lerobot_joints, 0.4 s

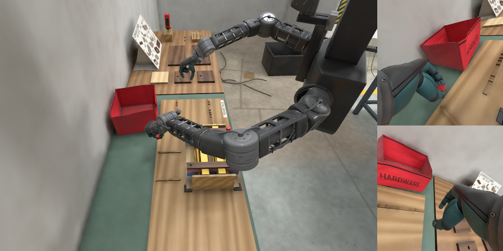R joints 103 14 -108 73 74 -58 62, 679 -5 969, 0 0 -100, 100 10 0, 21, tips 15 22 124, 15 72 125, 6 44 74, -10 40 66. L joints 103 67 -120 90 87 -33 31, 623 395 878, 1 -19 -98, -100 -2 -1, 13, tips 14 -33 124, 23 -60 126, 6 -61 125, -10 -43 56. Torso joints 282. Base. Camera 117 981 1698, 35 -62 -70, -88 -48 -1
{"right_j1.pos": 103.1, "right_j2.pos": 14.1, "right_j3.pos": -108.5, "right_j4.pos": 73.2, "right_j5.pos": 74.1, "right_j6.pos": -58.4, "right_j7.pos": 62.1, "right_grip.pos": 22, "right_thumb_x.pos": 15.4, "right_thumb_y.pos": 21.9, "right_thumb_z.pos": 124.5, "right_index_x.pos": 15.2, "right_index_y.pos": 71.7, "right_index_z.pos": 125.2, "right_middle_x.pos": 6.4, "right_middle_y.pos": 43.8, "right_middle_z.pos": 73.9, "right_ring_x.pos": -10.2, "right_ring_y.pos": 40.4, "right_ring_z.pos": 65.7, "left_j1.pos": 102.6, "left_j2.pos": 66.6, "left_j3.pos": -120.2, "left_j4.pos": 89.6, "left_j5.pos": 86.6, "left_j6.pos": -33.1, "left_j7.pos": 31.1, "left_grip.pos": 13, "left_thumb_x.pos": 14.3, "left_thumb_y.pos": -32.8, "left_thumb_z.pos": 124.0, "left_index_x.pos": 23.4, "left_index_y.pos": -60.3, "left_index_z.pos": 125.8, "left_middle_x.pos": 5.7, "left_middle_y.pos": -61.0, "left_middle_z.pos": 125.1, "left_ring_x.pos": -10.2, "left_ring_y.pos": -42.6, "left_ring_z.pos": 55.7, "t1.pos": 282.3, "forward.pos": 0.0, "left.pos": 0.0, "turn_left.pos": 0.0}

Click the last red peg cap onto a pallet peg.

{"right_j1.pos": 103.2, "right_j2.pos": 14.0, "right_j3.pos": -108.5, "right_j4.pos": 73.1, "right_j5.pos": 74.1, "right_j6.pos": -58.4, "right_j7.pos": 62.0, "right_grip.pos": 22, "right_thumb_x.pos": 15.5, "right_thumb_y.pos": 21.6, "right_thumb_z.pos": 124.4, "right_index_x.pos": 14.8, "right_index_y.pos": 71.8, "right_index_z.pos": 125.0, "right_middle_x.pos": 6.3, "right_middle_y.pos": 44.1, "right_middle_z.pos": 73.6, "right_ring_x.pos": -10.1, "right_ring_y.pos": 40.4, "right_ring_z.pos": 65.8, "left_j1.pos": 102.3, "left_j2.pos": 78.4, "left_j3.pos": -114.7, "left_j4.pos": 94.3, "left_j5.pos": 106.5, "left_j6.pos": -40.6, "left_j7.pos": -5.9, "left_grip.pos": 0, "left_thumb_x.pos": 18.4, "left_thumb_y.pos": -58.1, "left_thumb_z.pos": 113.6, "left_index_x.pos": 21.0, "left_index_y.pos": -46.0, "left_index_z.pos": 120.7, "left_middle_x.pos": 5.5, "left_middle_y.pos": -49.1, "left_middle_z.pos": 119.9, "left_ring_x.pos": -10.2, "left_ring_y.pos": -42.0, "left_ring_z.pos": 56.0, "t1.pos": 282.0, "forward.pos": 0.1, "left.pos": 0.0, "turn_left.pos": 0.0}
